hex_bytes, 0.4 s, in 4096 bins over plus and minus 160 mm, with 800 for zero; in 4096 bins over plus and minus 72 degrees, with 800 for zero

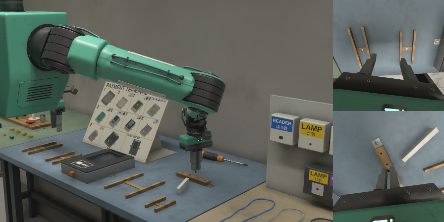R 104 582 1559, 1 100 0, -86 1 -51, 7. L -463 517 1867, -1 100 0, 51 1 -86, 60. Base. Camera 638, 0 23 97, 100 0 0

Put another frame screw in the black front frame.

511B5E6E8800800800FFF7FD8037FE80080080074E800800800
